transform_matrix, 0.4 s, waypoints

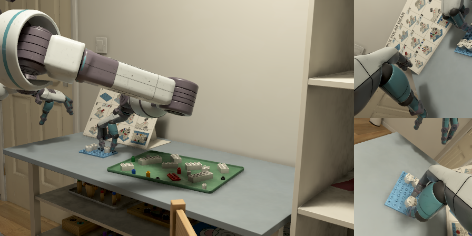R 673 -121 32, 0 1 -100, 24 97 1, 16, tips 21 33 153, 23 82 155, 9 56 78. L 679 148 142, 40 26 -88, -84 48 -24, 119, tips 22 14 152, 30 -130 154, 6 -130 154. Camera -1048 -1081 567, 92 34 -20, 35 -94 3
right matrix: -0.970 0.241 -0.001 0.673 0.241 0.970 0.010 -0.121 0.003 0.010 -1.000 0.032; gripper: 0.016; thumb: 0.021 0.033 0.153; index: 0.023 0.082 0.155; middle: 0.009 0.056 0.078
left matrix: -0.361 -0.842 0.402 0.679 -0.834 0.484 0.264 0.148 -0.417 -0.239 -0.877 0.142; gripper: 0.119; thumb: 0.022 0.014 0.152; index: 0.030 -0.130 0.154; middle: 0.006 -0.130 0.154

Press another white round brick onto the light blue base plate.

right matrix: -0.991 0.132 -0.003 0.671 0.132 0.991 0.010 -0.132 0.004 0.009 -1.000 0.058; gripper: 0.026; thumb: 0.022 0.025 0.153; index: 0.022 0.091 0.155; middle: 0.009 0.055 0.084
